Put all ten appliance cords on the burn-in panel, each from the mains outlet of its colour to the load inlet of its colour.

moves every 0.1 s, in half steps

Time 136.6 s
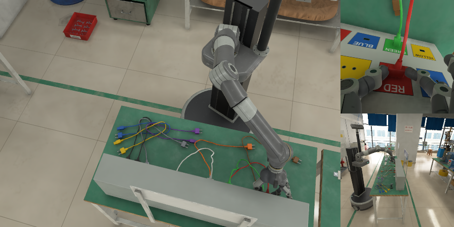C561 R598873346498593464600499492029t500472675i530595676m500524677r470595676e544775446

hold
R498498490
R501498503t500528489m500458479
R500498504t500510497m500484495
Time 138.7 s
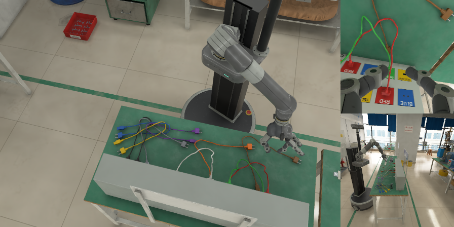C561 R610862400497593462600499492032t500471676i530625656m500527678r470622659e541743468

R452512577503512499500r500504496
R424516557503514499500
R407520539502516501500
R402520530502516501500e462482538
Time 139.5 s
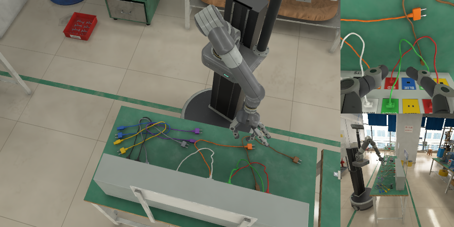C561 R573870419490593464595499470033t500471676i530625657m500527678r470622659e528733486

R402520526500516500500
R401518528499516502500e472494536
R401518528501514503500e471496533
R400518527502514501500e472498531
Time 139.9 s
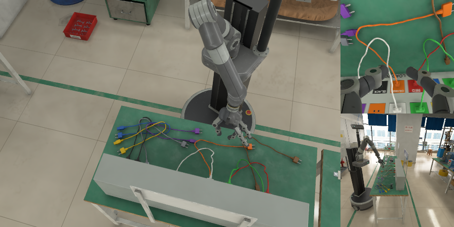C561 R551874425486593466591499459033t500471676i530625657m500527678r470622659e522732494

R401518528500516500500e472498530
R402518526499516502500e470502529
R401520528499516502500
R401520528500516500500
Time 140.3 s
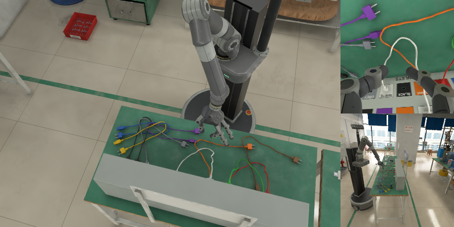C561 R529879431482593468586499449033t500471676i530625657m500527678r470622659e515732501

R401518528500516500500
R402518526500514500500
R402518526499514502500
R401518528501516503500
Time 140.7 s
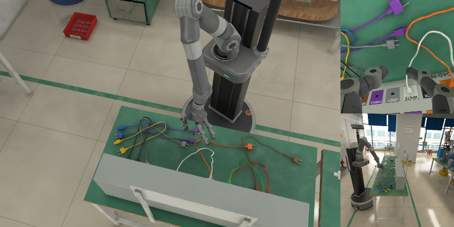C561 R507883436479593470580499439033t500471676i530625657m500527678r470622659e507734507

R401518528502516501500
R402518526500516500500
R400518525499516502500
R400518527499516502500
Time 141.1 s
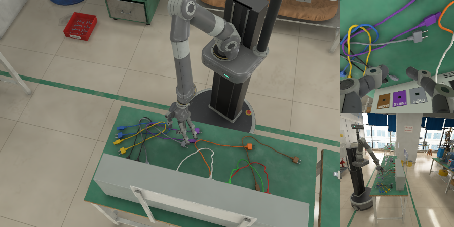C561 R484887442475593473572499430033t500471676i530625657m500527678r470622659e501738511

R402518526500514500500
R402518526500514500500
R402518526499516502500e467526516
R402518526499516502500e467526516
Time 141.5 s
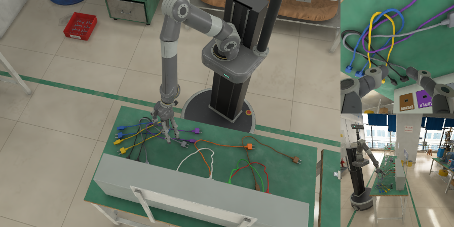C561 R462891448472593476563499422033t500471676i530625657m500527678r470622659e494743515

R401518528500516500500e469526511
R401518528500516500500e470528509
R402518526501514503500e469532513
R407516524501514503500
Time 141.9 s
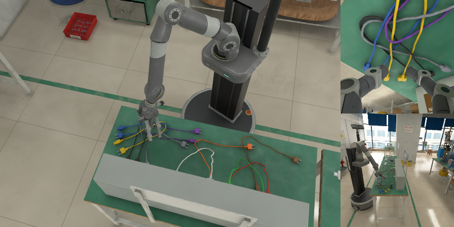C561 R440896454469593479554499416033t500471676i530625657m500527678r470622659e486749517

R444508515
R482502506
hold
R501498498
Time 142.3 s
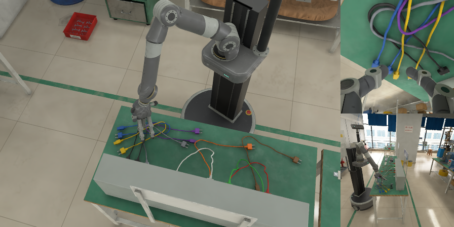C561 R433897456468593481551499414033t500471676i530625657m500527678r470622659e484752519

hold
R493500501500502500500
R459508511500508500500
R422518521500512500500
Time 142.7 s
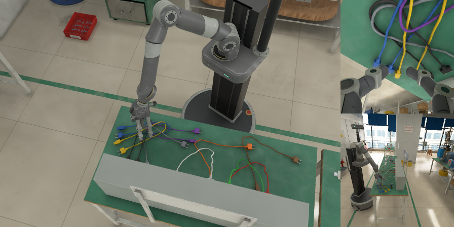C561 R429898457467593482548500412033t500471676i530625657m500527678r470622659e483754519

R411534525498514499500
R423544522498514499500
R451546512500510500500
R476542505501506503500
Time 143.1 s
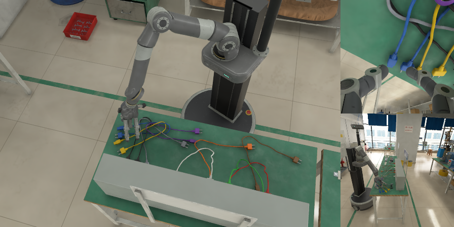C561 R413907461467593485540499408033t500471676i530625657m500527678r470622659e474766521

R492524503
R499508502
hold
hold
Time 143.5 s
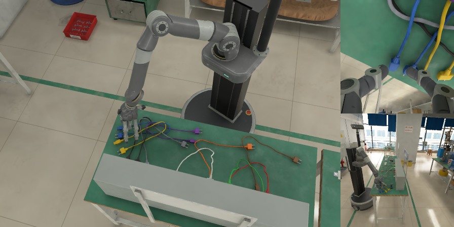C561 R412910461466593485539499408033t500471676i530625657m500527678r470622659e474768519

R494510500498496504500e496506500
R491522501495492507500
R488528502494490508500
R492528499495492507500
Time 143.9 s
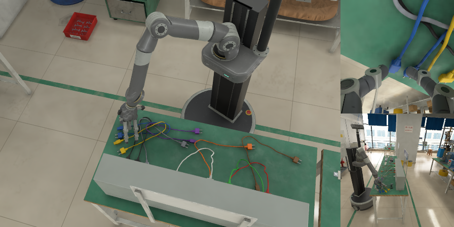C561 R410914462463591481543499410033t500471676i530625657m500527678r470622659e473770518

R493524497498496506500
R491518501
R496510500
hold
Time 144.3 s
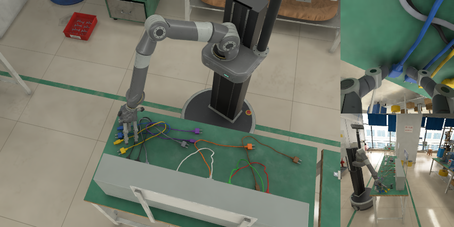C561 R409918461461590479545499411033t500471676i530625657m500527678r470622659e471774518

hold
Rt500504500m500495500r500503497
Rt500505500m500494500
Rm500494500
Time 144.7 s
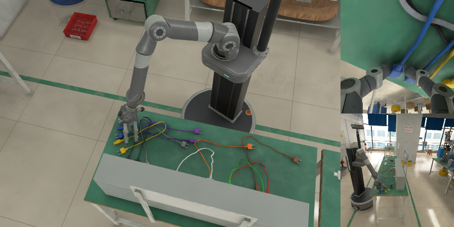C561 R409918461461590479545499411026t500474676i530625657m500523678r470622660e471774518

Rt500505500m500494500r500503497
Rt500505500m500494500
Rt500501500m500499500
Rt500513495i500497503m500479491r500502498
